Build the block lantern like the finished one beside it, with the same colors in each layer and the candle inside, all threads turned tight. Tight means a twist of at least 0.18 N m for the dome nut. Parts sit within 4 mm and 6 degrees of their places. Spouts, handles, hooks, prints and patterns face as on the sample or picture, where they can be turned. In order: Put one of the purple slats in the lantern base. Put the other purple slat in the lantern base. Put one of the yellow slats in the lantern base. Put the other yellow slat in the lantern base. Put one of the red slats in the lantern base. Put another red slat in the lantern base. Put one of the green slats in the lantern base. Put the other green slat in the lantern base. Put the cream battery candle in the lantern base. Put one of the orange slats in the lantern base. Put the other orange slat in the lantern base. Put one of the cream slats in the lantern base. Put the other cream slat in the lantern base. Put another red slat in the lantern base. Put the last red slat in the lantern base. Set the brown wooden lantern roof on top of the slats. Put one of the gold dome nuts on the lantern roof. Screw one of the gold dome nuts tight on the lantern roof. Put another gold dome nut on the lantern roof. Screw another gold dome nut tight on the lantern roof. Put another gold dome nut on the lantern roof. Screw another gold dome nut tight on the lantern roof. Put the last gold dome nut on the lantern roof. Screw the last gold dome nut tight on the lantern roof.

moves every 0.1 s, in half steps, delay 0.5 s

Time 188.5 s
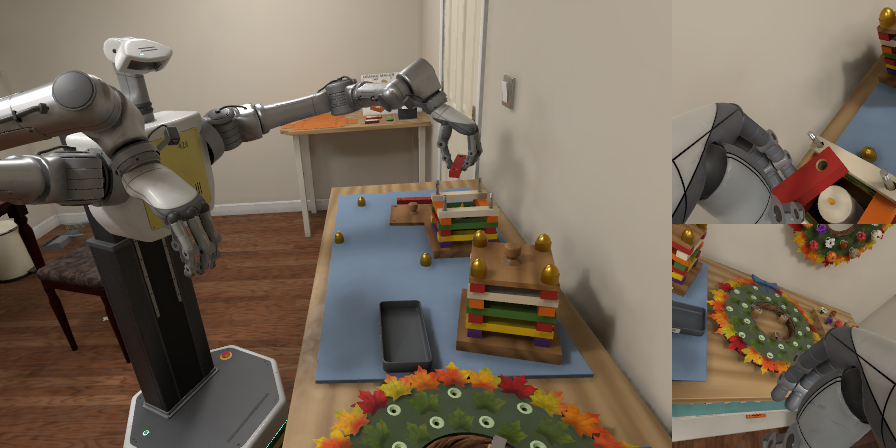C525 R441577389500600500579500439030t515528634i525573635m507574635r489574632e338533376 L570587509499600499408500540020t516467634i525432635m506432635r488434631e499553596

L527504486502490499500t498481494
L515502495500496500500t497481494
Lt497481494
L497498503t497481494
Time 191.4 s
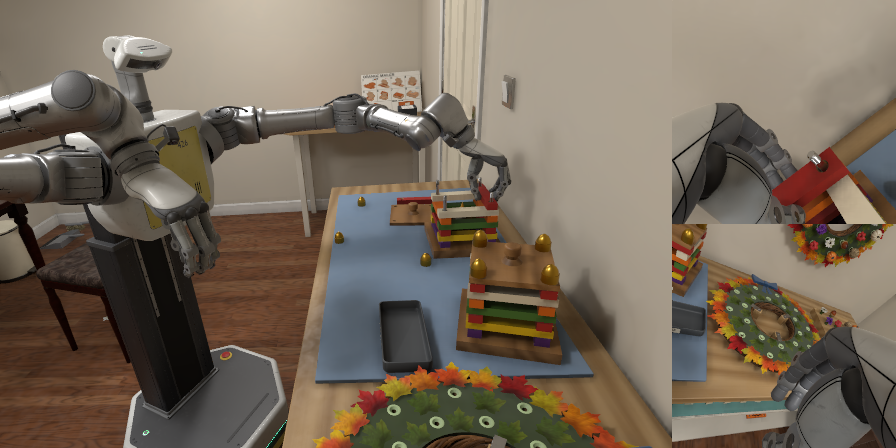C525 R441577389500600500579500439030t515528634i525573635m507574635r489574632e338532376 L585606500500600500401500511023t515470634i525430635m506431635r488432631e504563574

hold
hold
L498484501t500500501
L499466503t500502501i500498500m500498500r501498500
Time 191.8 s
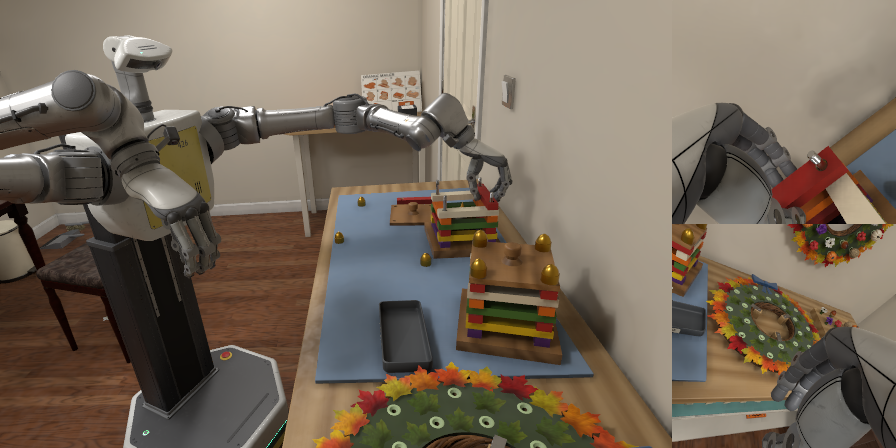C525 R441577389500600500579500439030t515528634i525573635m507574635r489574632e338532376 L585606500500600500401500511029t515472634i525427635m507428635r488429631e504563574

L496440506500498500500
L494424513500492500500t500501500i500499500r500499500
L486428537500480500500
L478446561500468500500e495472532
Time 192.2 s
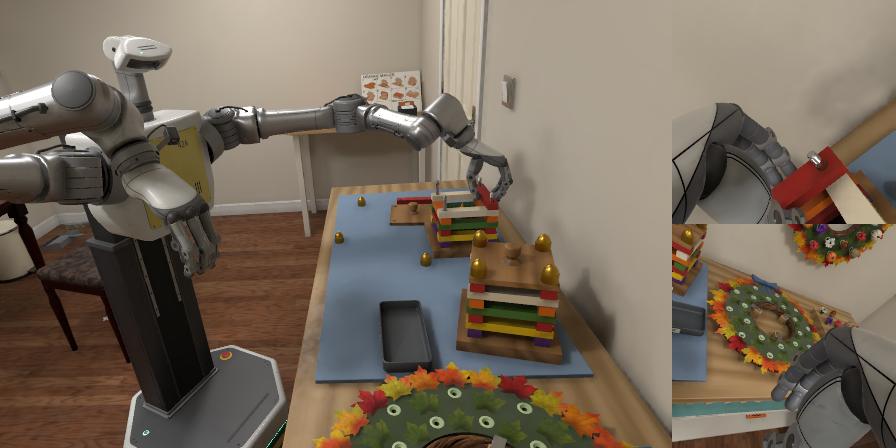C525 R441577389500600500579500439030t515528634i525573635m507574635r489574632e338532376 L585605500500600500401500511030t515472634i525427635m507427635r488426631e504562574

L474472575500464500500e494482543
L473496578501464502500e493494545
L474512575501462502500e493502541
L477520570501462502500e493504534
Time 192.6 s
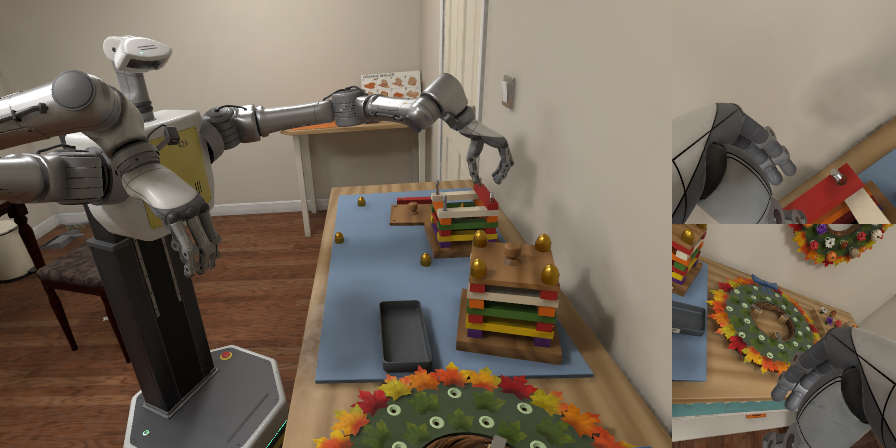C525 R441577389500600500579500439030t515528634i525573635m507574635r489574632e338532376 L585593502500600500400500507033t515474634i525425635m507425635r489424631e504558574

L477524566501462502500
L478524561501462502500
L478526561501462502500
L478530561501462502500
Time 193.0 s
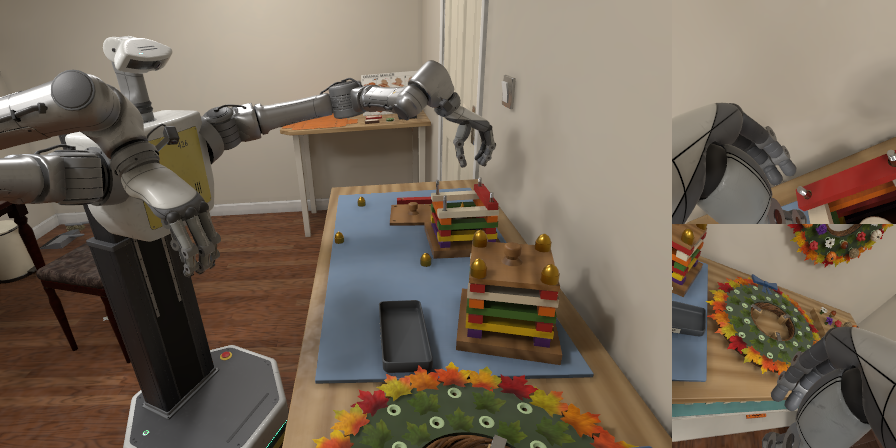C525 R441576389500600500579500439030t515528634i525573635m507574635r489574632e338532376 L579589520500600499403500477033t515474634i525425635m507425635r488424631e502553587

L479530559501462502500
L478532557503462501500
L481532558502462499500
L480534556500462500500e495510517
